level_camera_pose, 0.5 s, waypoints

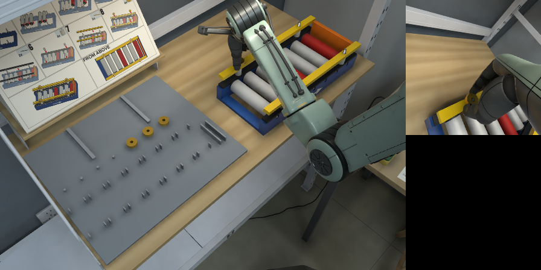R 92 742 832, 0 100 0, 19 0 98, 12, tips 19 34 148, 21 76 150, 8 54 75, -14 52 67. Base. Camera 855, -1 80 61, 100 1 0
R523686458500600500519500598012t500500500i500500500m500500500r500500500 B500500500

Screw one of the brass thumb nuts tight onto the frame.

R524685458500600500522500598018t500495500i499505500
